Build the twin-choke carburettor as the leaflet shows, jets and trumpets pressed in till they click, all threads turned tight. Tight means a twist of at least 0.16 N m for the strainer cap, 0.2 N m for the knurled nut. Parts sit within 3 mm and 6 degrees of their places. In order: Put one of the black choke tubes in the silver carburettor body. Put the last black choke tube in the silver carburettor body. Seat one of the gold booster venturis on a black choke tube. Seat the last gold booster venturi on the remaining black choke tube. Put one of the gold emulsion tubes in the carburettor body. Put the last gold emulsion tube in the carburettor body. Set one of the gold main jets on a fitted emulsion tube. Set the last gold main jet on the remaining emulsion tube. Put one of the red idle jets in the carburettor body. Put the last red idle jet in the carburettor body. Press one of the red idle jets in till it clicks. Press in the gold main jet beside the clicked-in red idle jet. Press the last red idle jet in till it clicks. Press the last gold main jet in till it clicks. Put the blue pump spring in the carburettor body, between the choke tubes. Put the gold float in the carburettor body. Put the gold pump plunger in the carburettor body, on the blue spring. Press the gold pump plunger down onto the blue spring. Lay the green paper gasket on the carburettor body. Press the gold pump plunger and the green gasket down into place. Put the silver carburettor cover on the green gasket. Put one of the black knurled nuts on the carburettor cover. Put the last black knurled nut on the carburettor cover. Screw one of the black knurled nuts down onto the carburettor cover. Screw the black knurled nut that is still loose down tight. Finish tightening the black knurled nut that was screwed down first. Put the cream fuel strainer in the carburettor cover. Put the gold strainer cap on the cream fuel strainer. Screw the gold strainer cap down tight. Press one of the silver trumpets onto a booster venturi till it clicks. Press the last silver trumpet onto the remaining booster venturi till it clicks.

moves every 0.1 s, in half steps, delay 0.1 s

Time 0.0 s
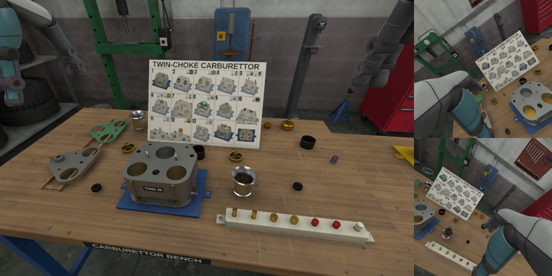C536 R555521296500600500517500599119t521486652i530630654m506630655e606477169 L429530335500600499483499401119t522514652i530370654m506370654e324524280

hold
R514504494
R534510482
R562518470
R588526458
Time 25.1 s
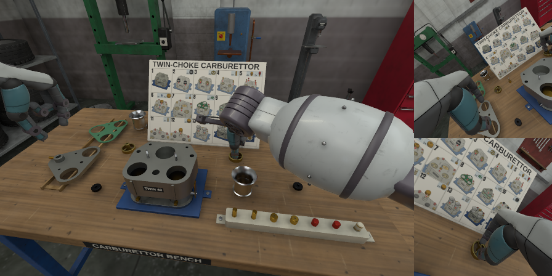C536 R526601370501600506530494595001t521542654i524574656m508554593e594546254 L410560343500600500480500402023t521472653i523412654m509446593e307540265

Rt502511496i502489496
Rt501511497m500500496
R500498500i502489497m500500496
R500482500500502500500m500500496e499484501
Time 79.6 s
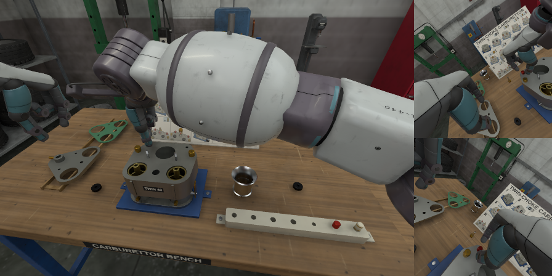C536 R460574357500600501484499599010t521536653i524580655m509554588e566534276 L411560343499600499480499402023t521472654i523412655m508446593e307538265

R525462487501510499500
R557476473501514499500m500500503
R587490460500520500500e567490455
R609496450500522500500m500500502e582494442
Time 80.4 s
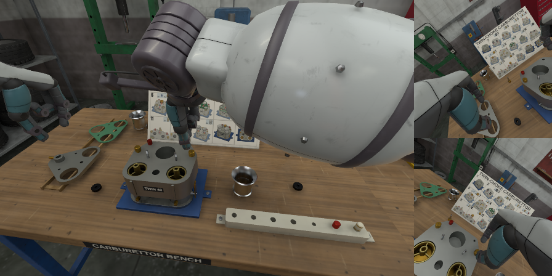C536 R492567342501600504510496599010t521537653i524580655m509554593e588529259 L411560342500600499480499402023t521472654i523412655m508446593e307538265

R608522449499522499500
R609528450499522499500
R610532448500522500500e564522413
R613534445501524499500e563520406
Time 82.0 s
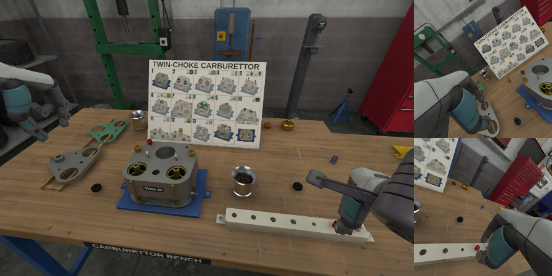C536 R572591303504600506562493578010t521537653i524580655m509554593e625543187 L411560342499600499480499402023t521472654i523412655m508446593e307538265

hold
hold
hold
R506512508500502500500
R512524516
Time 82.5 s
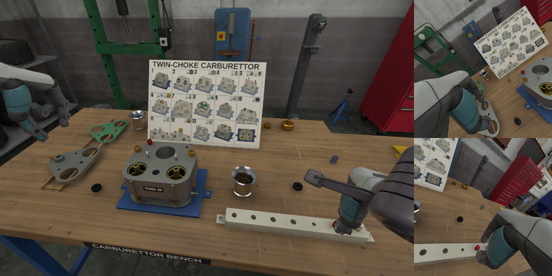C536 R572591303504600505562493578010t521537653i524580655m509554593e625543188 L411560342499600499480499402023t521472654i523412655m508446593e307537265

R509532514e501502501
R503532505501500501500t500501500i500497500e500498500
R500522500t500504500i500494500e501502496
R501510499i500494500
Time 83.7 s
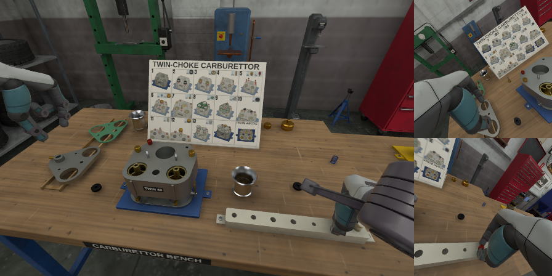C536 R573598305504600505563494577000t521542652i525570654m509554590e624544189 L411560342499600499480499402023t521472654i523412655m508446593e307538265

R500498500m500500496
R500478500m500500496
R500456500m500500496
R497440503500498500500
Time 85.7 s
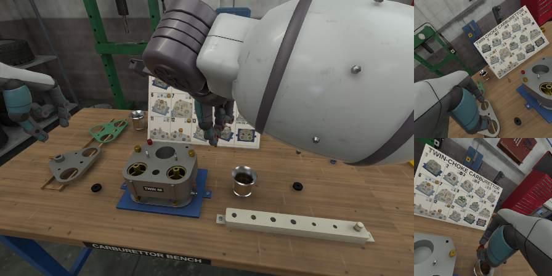C536 R504565344502600505552495586000t521542652i525570654m509556579e590528257 L411560343499600499480499402023t521472654i523412655m508446593e307539265

R418492544501494499500e428494557
R441510533e450502538
R464526522501496501500e473512521
R484540509e492518509
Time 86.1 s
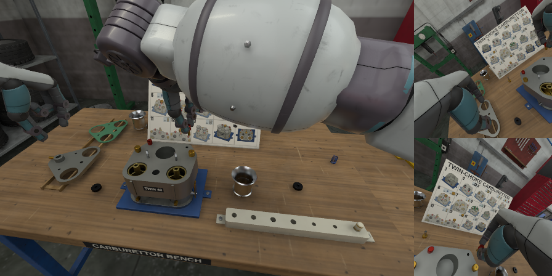C536 R489564353503600505549494587000t521542652i525570654m509556579e575525269 L410560342499600499480499402023t521472654i523412655m508446593e307538265

R495540503
R500530500
R500510500501498501500
hold
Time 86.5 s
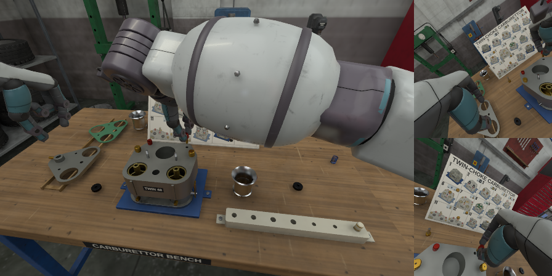C536 R488571354503600505548494587000t521542652i525570654m509556579e573529271 L411560342499600499480499402023t521472654i523412655m508446593e307539265

hold
R500502500496500502500
R501506501492500503500
R501506501490500505500
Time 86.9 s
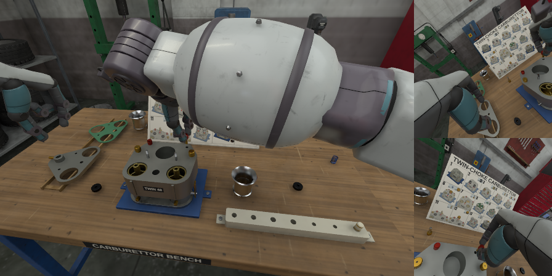C536 R487571353501600503548496588000t521542652i525570654m509556579e574529271 L411560342499600499480499402023t521472654i523412655m508446593e307538265

R501506501490500505500
R501508501
R500510500
R499512499
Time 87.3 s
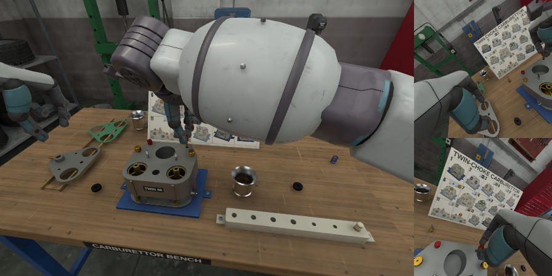C536 R488573354499600498548502588000t521542652i525570654m509556579e574531271 L411560342499600499480499402023t521472654i523412655m508446593e307538265

R500510500
R500506500
R500502500
Rt503510497i501491497
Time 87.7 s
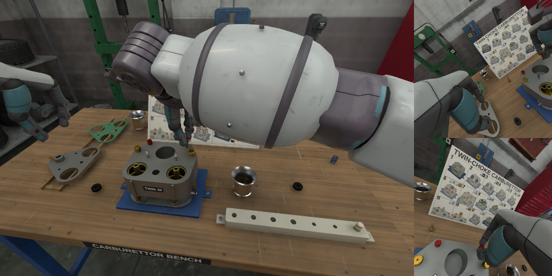C536 R487574353499600498548502588000t521542652i525570654m509556579e574532271 L411560342499600499480499402023t521472654i523412655m508446593e307538265

hold
R500504500t503508498i501493498
R500514500t500502499i500497499
R500522500t499499500i501500500
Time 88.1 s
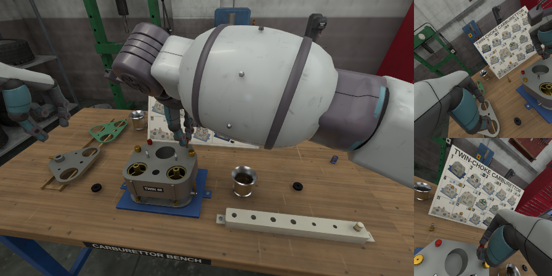C536 R487575353499600498548502588001t522542652i524571654m509556579e574532271 L411560342499600499480499402023t521472654i523412655m508446593e307538265

R500518500
Rt500499500i500501500
Rt500499500
Rt500497500i499503500
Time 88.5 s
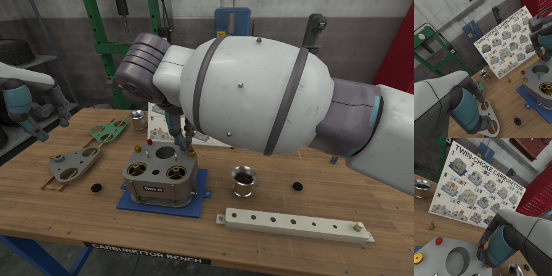C536 R487578353499600498548502588003t521540652i525572655m509556579e574534271 L411560342499600499480499402023t521472654i523412655m508446593e307538265

R500496500i499503499
R500482500e499482499
R500468500i499504500m500499505
R500460500
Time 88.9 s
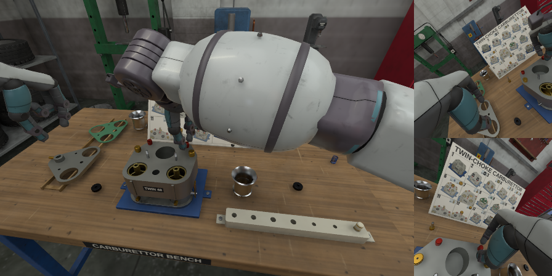C536 R487576354499600498548502588007t521538652i524575654m509556579e574533271 L411560343499600499480499402023t521472654i523412655m508446593e307538265

R500468500i500503501m500499510
R499480501t501499501m500500506
Rm500501505
Ri499501500m500500503
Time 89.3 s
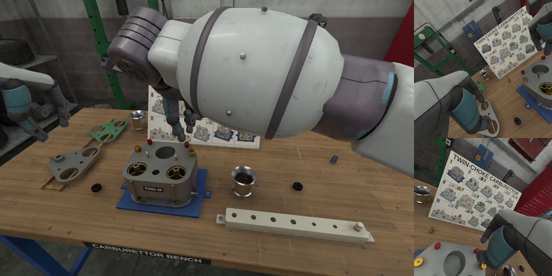C536 R487570353499600498548502588009t521537653i524579655m509555588e573529271 L411560342499600499480499402023t521472654i523412655m508446593e307538265

Rm500500503
Ri499501500
Rt518508500i499514501m500498508
Rt548528490i500546497m498515542
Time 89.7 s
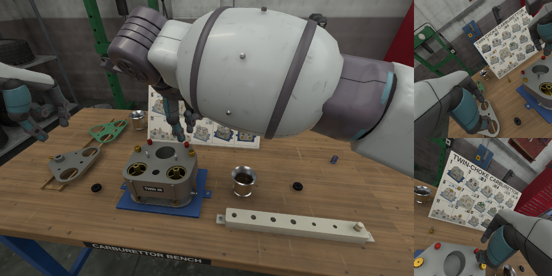C536 R487570354499600498548502588010t522537653i523580655m509555591e573529271 L411560342499600499480499402023t521472654i523412655m508446593e307538265

Rt561550472i504575482m494569563
Rt545566453i512579467m494623535
Rt506568446i511552469m500620493
Rt488546461i511524481
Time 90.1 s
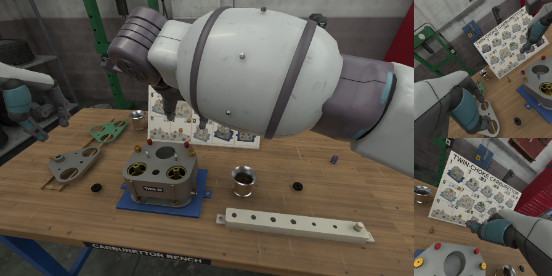C536 R487570354499600498548502588039t590593620i530662634m503645655e573529271 L411560342499600499480499402023t521472654i523412655m508446593e307538265

Rt488520483i505504497m503514490
Rt499499501i499486514m501489508
Rt498483512i489450532m499446525
Rt487466516i488413532m500394502
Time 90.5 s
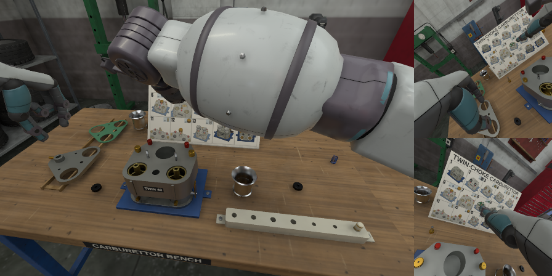C536 R487570354499600498548502588027t578623595i535667631m506676638e573529271 L411560342499600499480499402023t521472654i523412655m508446593e307538265

Rt471452511i493406516m502388458
Rt458445495i499437502m503426444
Rt469461493i501471496
Rt483479493i501492498
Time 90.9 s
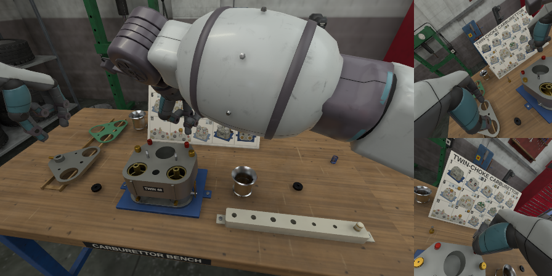C536 R487570354499600498548502588000t544569606i525569656m508556604e573529271 L411560342499600499480499402023t521472654i523412655m508446593e307538265

Rt492494497i501495499m500499492
R501502499t496497498i501494499
R504510490503500500500i501494499
R508518483504500498500i500498499
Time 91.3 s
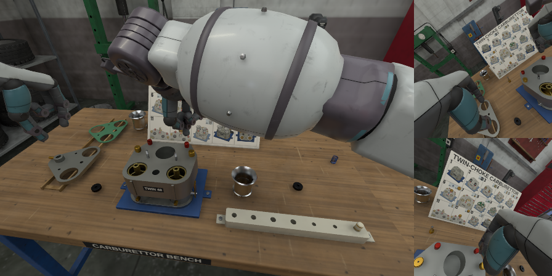C536 R487570353499600499548502588000t531556601i525563655m508554594e573529271 L411560342499600499480499402023t521472654i523412655m508446593e307538265

R506526487i500498499
R504530496
R501530501i500501500
R503524503i500501500e505504497
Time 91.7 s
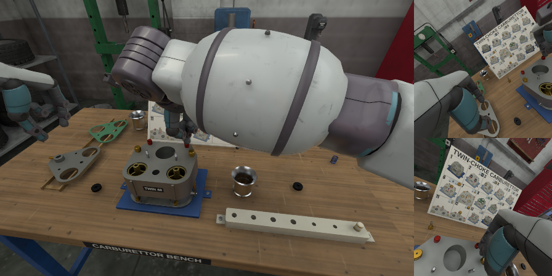C536 R489575351500600501548500588000t530554600i526559653m508554593e576532270 L411560342499600499480499402023t521472654i523412655m508446593e307538265

R501524501e500502500
Re499506501
Ri499503501
hold
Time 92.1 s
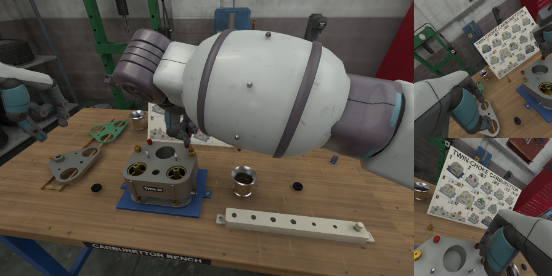C536 R489575351499600502548499588000t530553600i526558653m508554593e576532269 L410560342499600499480499402023t521472654i523412655m508446593e307538265

R501520501i499504501
R501502501
R503482497
R508472485i499504501
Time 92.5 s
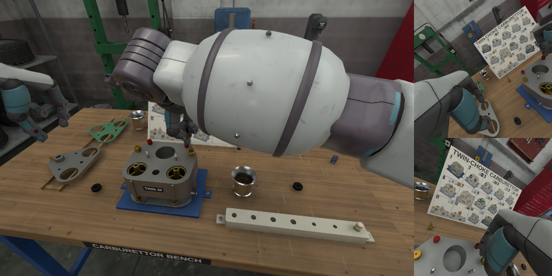C536 R489575351500600501548500588000t530554600i526559653m508554593e576532269 L410560342499600499480499402023t521472654i523412655m508446593e307538265

R512472468i500502501
R515488457i500501500
R517502457i500499500e527498479
R511520472e518504486
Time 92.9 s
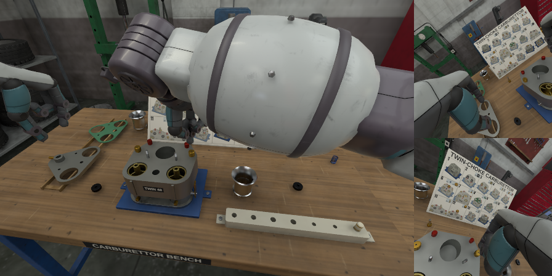C536 R491571344500600501548499588000t530555600i526560654m508554593e579530267 L411560342499600499480499402023t521472654i523412655m508446593e307538265

R505532491e507510495
R501536501
R503528503i500499500
R503524500
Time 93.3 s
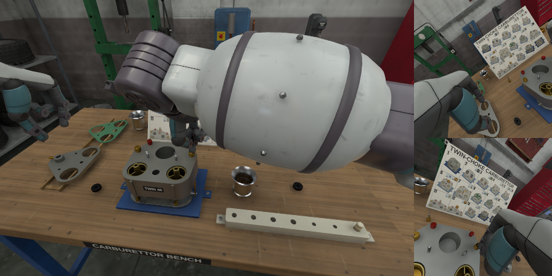C536 R493575342500600501548499588000t530555600i526558653m508554593e582532265 L411560342499600499480499402023t521472654i523412655m508446593e307538265

R500524500i500502501
hold
Ri500503501
R500520500i499503501
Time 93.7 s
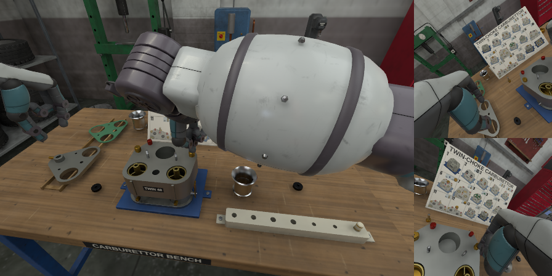C536 R493575343499600502548499588000t530554600i526557653m508554593e582532264 L411560342499600499480499402023t521472654i523412655m508446593e307538265

R499502499
R496482502
R485474508i499503501
R465474515i500499500e465480525
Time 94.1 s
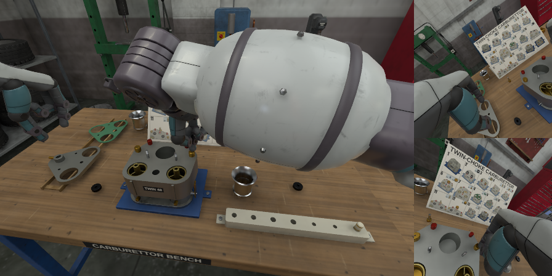C536 R492573343500600500548500588000t530555600i526561654m508554593e582532265 L411560343499600499480499402023t521472654i523412655m508446593e307538265

R435486522e443482540
R408494534e420490554
R396498541e410492556
R399500541i500499500e405490552
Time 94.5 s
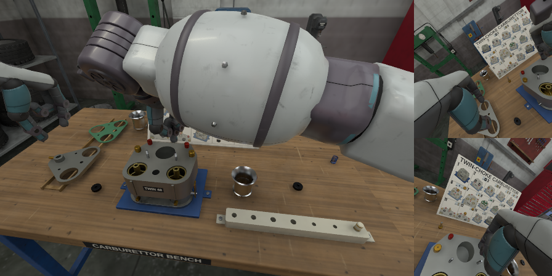C536 R478571348500600500548500588000t530555600i526560654m508554593e571529273 L411560342499600499480499402023t521472654i523412655m508446593e307538265

R418502532
R443508519
R472520510
R492530506
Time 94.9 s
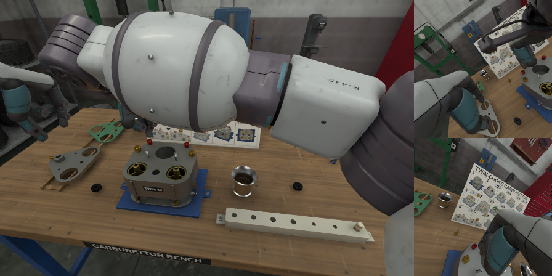C536 R462572354500600500548500588000t530555600i526560654m508554593e554528282 L410560342499600499480499402023t521472654i523412655m508446593e307538265

R502534504
R504530501
R503526500i500501500
hold
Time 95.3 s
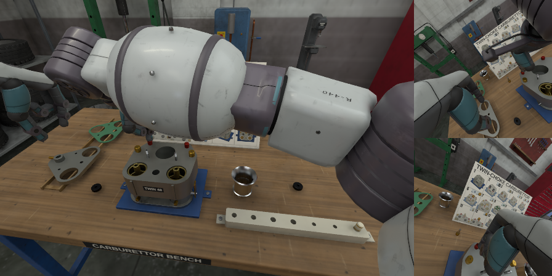C536 R462575355499600501548499588000t530554600i526559653m508554593e554531282 L411559342499600499480499402023t521472654i523412655m508446593e307538265

hold
Ri499503501
R500522500
R497510500e496498502
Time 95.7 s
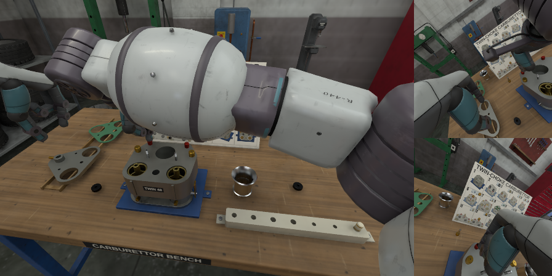C536 R462575355499600502548499588000t530553600i526558653m508554593e554531282 L411560342499600499480499402023t521472654i523412655m508446593e307538265

R496500499e497490500
R496498499
hold
R500508500
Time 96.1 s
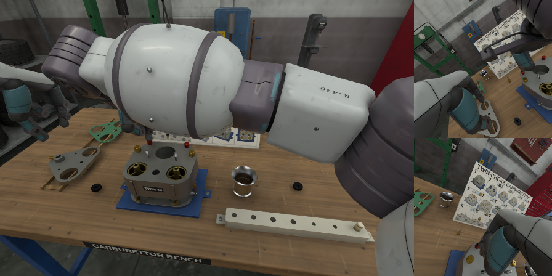C536 R461575355500600500548500588000t530554600i526561654m508554593e553530282 L411560343499600499480499402023t521472654i523412655m508446593e307538265

R501516501i500499500
R504524501
R504532501
R501534501
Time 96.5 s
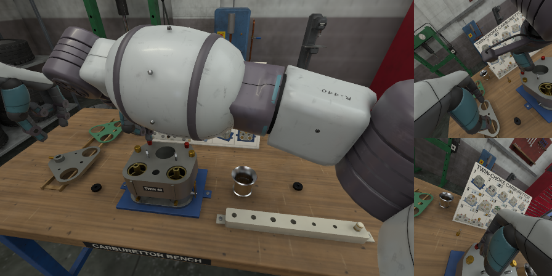C536 R462575355499600502548499588000t530555600i526558653m508554593e553531282 L411560342499600499480499402023t521472654i523412655m508446593e307538265

hold
Ri500501500
hold
R501528499496500499500i500501500
R500506497
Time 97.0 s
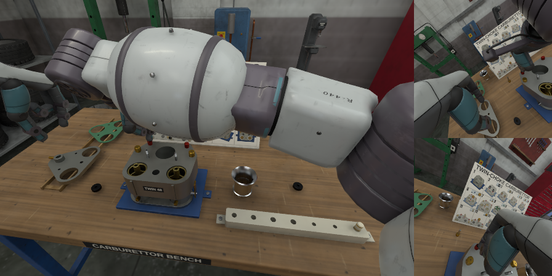C536 R462575356499600502548499588000t530555600i526558653m508554593e554531282 L411560342499600499480499402023t521472654i523412655m508446593e307538265

R497484495496498499500i500502501e499484499
R488474484499492499500
R478470470500486500500i500499500
R472488462500484500500i499500500
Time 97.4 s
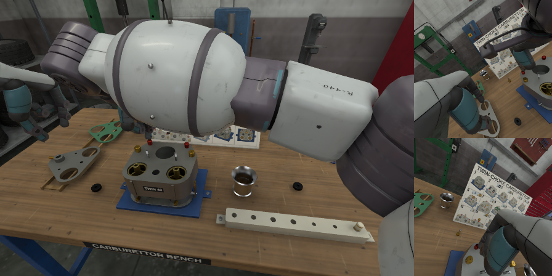C536 R461573354499600501546500589000t530555600i526560654m508554593e554529282 L410560343499600499480499402023t521472654i523412655m508446593e307538265

R472506465500484500500i500498499
R480526480499490499500i500499500
R494534495i500499500e501514501
R501536501i500501500e506514500
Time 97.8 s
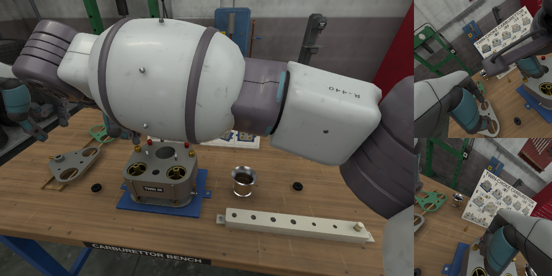C536 R456573347500600501537499593000t530555600i526559653m508554593e554530282 L411560342499600499480499402023t521472654i523412655m508446593e307538265

R506530503e507512498
R504530501
R503530503i499503501
hold
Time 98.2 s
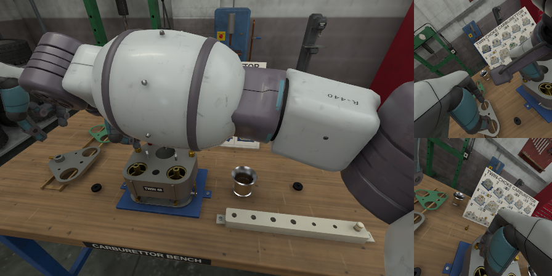C536 R456576347499600502536498593000t530553600i526557653m508554593e555531282 L410559342499600500480499402023t521472654i523412655m508446593e307538265

R503530503
R503528503i499504501
R504510501i499505502
R503492500
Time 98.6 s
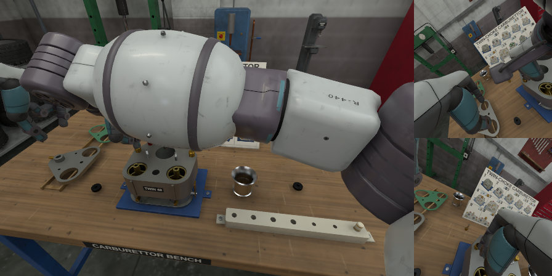C536 R456575348499600502536499593000t530553600i526557653m508554593e555531282 L410560342499600499480499402023t521472654i523412655m508446593e307538265

R503476503i499505502
R501466501
R501474499i500499500
Ri500498499
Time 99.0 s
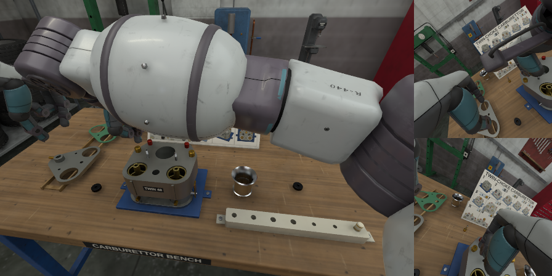C536 R456571348500600501537500593000t530555600i525562654m508554593e554529282 L411560342499600499480499402023t521472654i523412655m508446593e307538265

hold
hold
Ri500499500
Ri500498500
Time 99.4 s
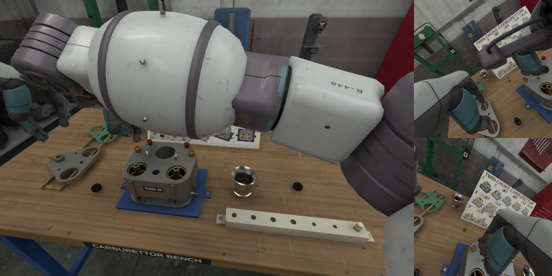C536 R456570348500600500537500593000t530555600i526560653m508554593e554528282 L411560343499600499480499402023t521472654i523412655m508446593e307538265

Rt500500502i500501500
Rt499499517i498519504
Rt496480544i496546505
Rt493446550i496560500
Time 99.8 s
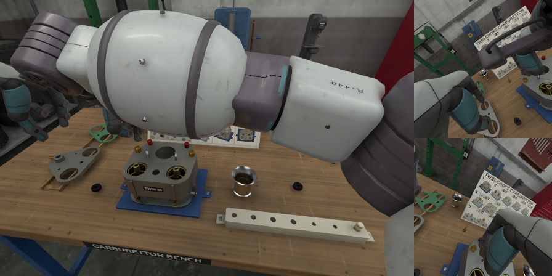C536 R456570348500600500537500593000t529555610i525569656m508554593e554528282 L411560342499600499480499402023t521472654i523412655m508446593e307538265

Rt493434534i498551495
Rt496452511
Rt498476498
hold
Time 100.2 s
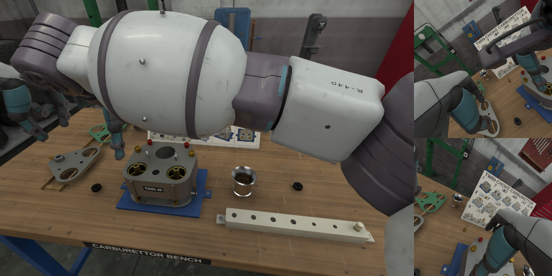C536 R456570348500600500537500593079t522491653i522628653m508554593e554528282 L411560342499600499480499402023t521472654i523412655m508446593e307538265

hold
hold
R513486501t500501501i500493502e511490494
R531476504500502500500t500505501i500489502e522482487
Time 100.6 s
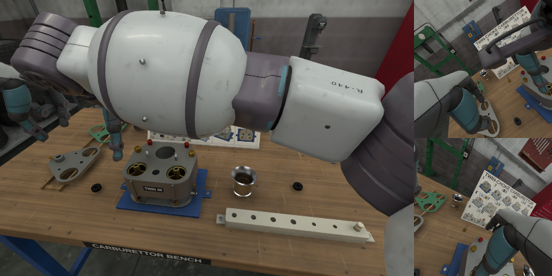C536 R456570348500600500536500593084t521487652i522629653m508554593e554528282 L411560342499600499480499402023t521472654i523412655m508446593e307538265

R567478506500504500500t500509501i500487501e545488476
R597492509500506500500t500511501i500488500e569502465
R617498513501508501500t500511501i499490500e584508454
R624502514501508501500i499490500e586510448
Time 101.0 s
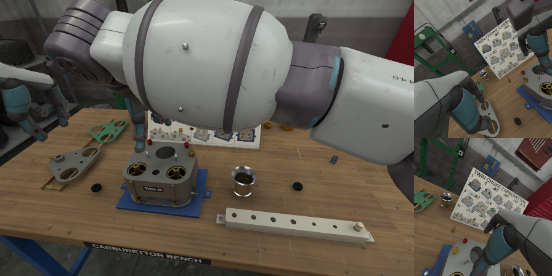C536 R472567349500600501540499592068t521496653i522613654m508554593e563526277 L410560342500600499480499402023t521472654i523412655m508446593e307538265

R624500514501506499500t500504499i500489500e579508447
R622506510500508497500t500501498i500489500e575510446
R621506512501508499500t500504499i500489500e573508442
R624514511501508499500t500508500i501489500e566514444
